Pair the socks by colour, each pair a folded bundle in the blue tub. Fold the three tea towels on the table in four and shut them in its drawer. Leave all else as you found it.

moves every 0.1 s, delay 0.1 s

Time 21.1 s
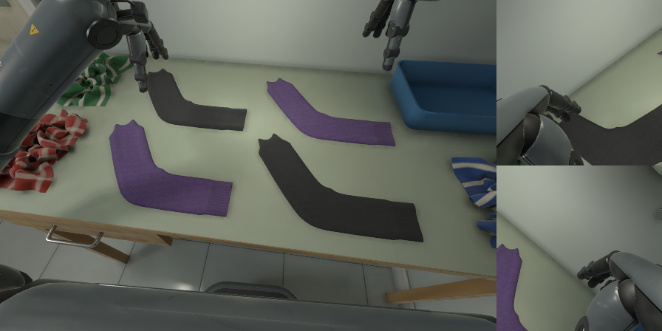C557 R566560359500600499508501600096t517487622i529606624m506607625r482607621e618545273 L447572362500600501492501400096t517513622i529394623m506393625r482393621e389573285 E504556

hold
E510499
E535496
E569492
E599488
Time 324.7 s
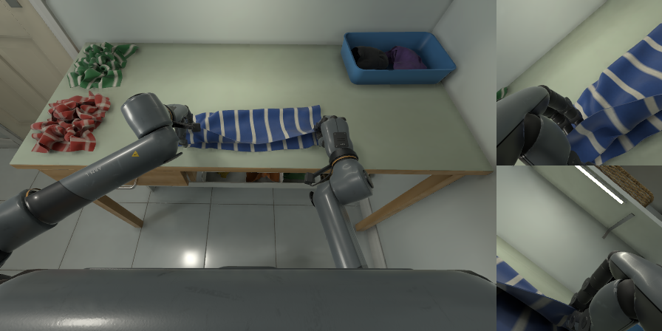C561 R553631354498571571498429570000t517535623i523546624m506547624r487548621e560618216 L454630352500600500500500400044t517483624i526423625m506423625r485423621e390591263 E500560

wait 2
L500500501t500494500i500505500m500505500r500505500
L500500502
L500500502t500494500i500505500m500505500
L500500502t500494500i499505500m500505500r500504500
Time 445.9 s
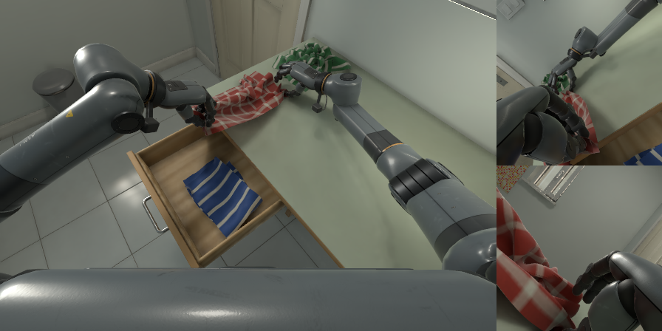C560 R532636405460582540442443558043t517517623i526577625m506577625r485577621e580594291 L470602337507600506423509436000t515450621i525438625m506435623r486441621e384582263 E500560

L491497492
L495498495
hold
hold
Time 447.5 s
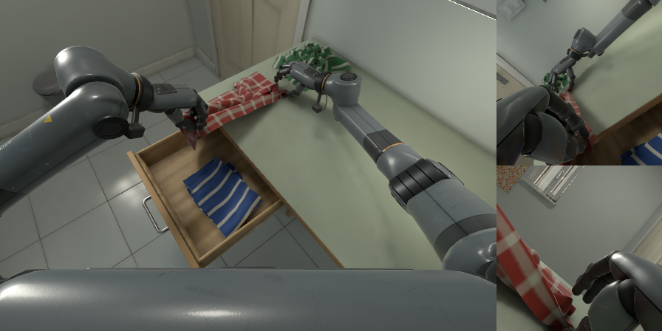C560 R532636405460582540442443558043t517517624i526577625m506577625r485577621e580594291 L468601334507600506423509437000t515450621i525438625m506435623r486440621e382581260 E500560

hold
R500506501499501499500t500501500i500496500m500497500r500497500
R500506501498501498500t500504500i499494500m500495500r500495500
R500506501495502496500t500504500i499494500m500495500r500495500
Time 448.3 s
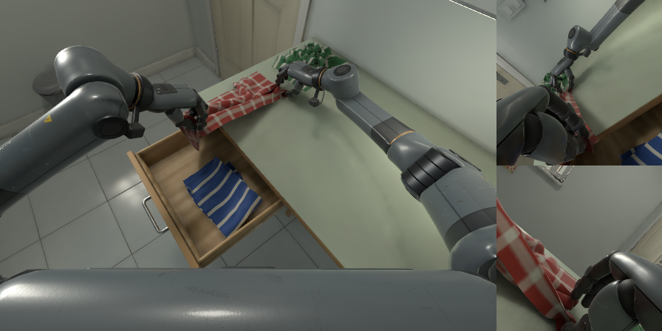C560 R533638405473591530439459568026t518525624i525568625m506568625r486568621e585586294 L468601334507600506423509437000t515450621i525438625m506435623r486440621e382581260 E500560

R499504502491503493500t500513497i499490498m500496499r501492500
R499504502491503493500t501517495i499487497m500494498
R499504502491503492500t500511497i499492498m500496499
R500502502491503492500t500502500i500497500m500498500r500496500
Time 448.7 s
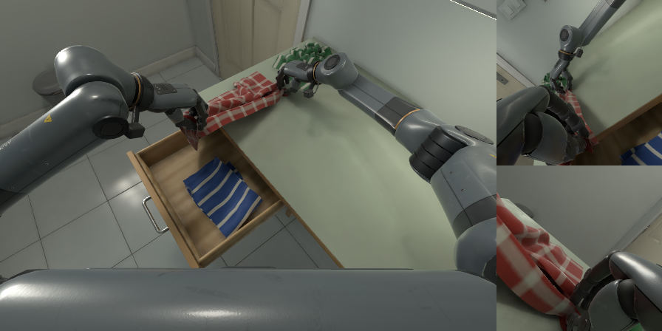C561 R533640405485597518439476575004t518539620i524557623m506563623r486561621e584578300 L468601334507600505423509436000t515450621i525438625m506435623r486440621e382581259 E500560

R500500502491503493500t499495502i500501501r500497500
R499500502491503493500t499494502i500501501r500497500
R499501502491503493500r500497500
R499501502493503494500t500496501
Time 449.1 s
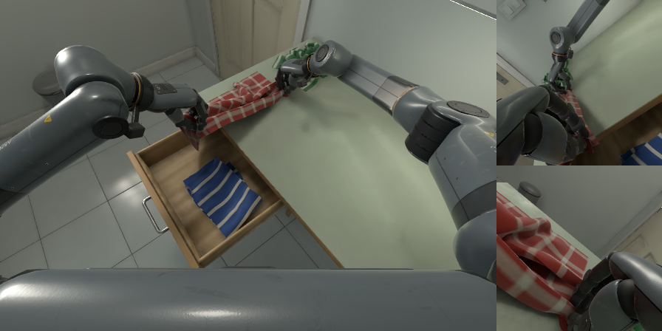C561 R533640406496600505441493580009t517535622i524558624m506563624r487557621e578571306 L468601334507600505423509436000t515450621i525438625m506435623r486440621e382581259 E500560

R500501501496502496500t500496502
Ri500502501m500500501
Rt500498501
Ri500501500m500499500r500499500
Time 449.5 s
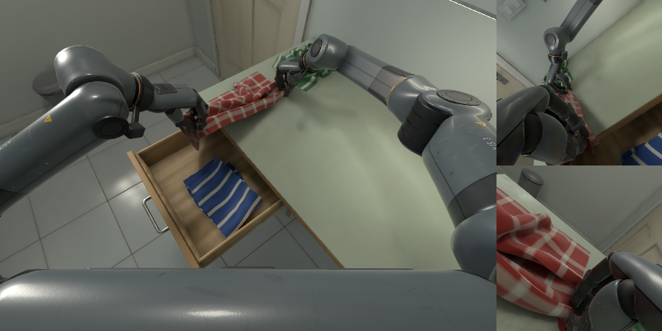C561 R533640406499600502442498581012t517532623i525558624m506562624r487556621e576569307 L468601334507600505423509437000t515450621i525438625m506435623r486440621e382581259 E500560

Rm500498500r500498500
Rt500501500i500499500
Rt500510497i500494499m500496499
R501502500t502519494i499489497m500494498
Rt503525490i499485495m500492497
Ri499486494m500493497r500499500
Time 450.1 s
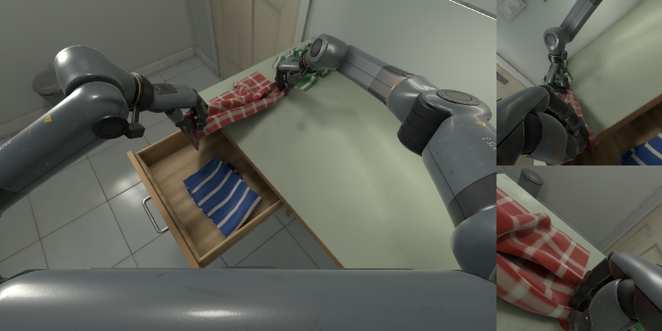C561 R533640406499600502442498581001t517539622i524555624m506558624r487554621e576569307 L468601334507600505423509437000t515450621i525438625m506435623r486440621e382581259 E500560

R501503500t503521491i499486494m500493497r500498500
R500503500i499485494m500493498
Rt503521491r500498500
hold
Rt503522491i499484494m500493497r500498500
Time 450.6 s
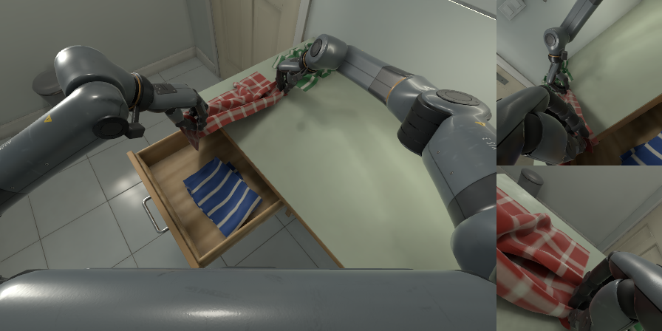C560 R533640406499600502442498581000t517540622i524555625m506557624r487551621e576569308 L468601334507600505423509437000t515450621i525438625m506435623r486440621e382581260 E500560

Rt503522490i499484493
Rm500492497
R500502500502500501500t504523490i499483493r500499500 L499500500
R500499499504500503500 L497498499
R501493497508501505500m500492496 L494496498501499499500
R501488494511502508500t504524490r500499500 L492494497
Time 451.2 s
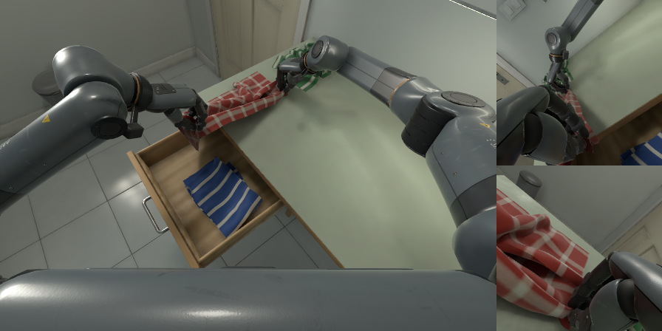C561 R533639405495600508443491581000t516540622i524555625m506554624r487550621e581570305 L466600333507600506424509436000t515450621i525438625m506435623r486440621e381580257 E500560

R503485492513503509500i499482492m500493497e533508480 L492492497501499499500e502507491
R503484491513503509500r500499500e530509479 L491492498501499499500e508519492
R503483490513502509500r500499500e527509478 L492492499501499499500e518533494
R503483490513502509500t504524489i498481492m500492497e524511477 L491492500e528541496
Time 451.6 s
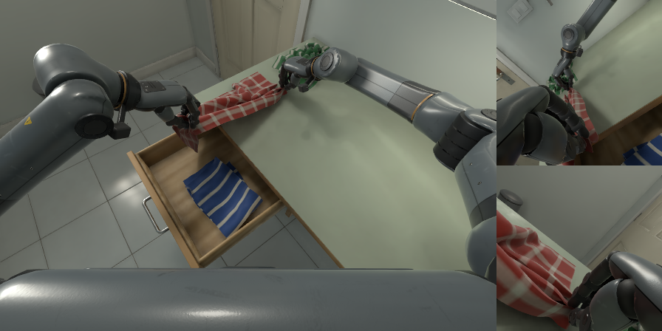C561 R534632403485596525448471580000t516541622i524555625m506554624r487549621e595573296 L463597333509599508425512435000t515450621i525438625m506435623r486440621e384588254 E500560

R504483489513503509500r500499500e521514475 L490492500501499500500e528536498
R505483488513503509500 L491492500501499499500e521524499
R505482487513504508500i498480492 L491491500e512512501
R502481488512504507500 L491491501501499500500e505504501
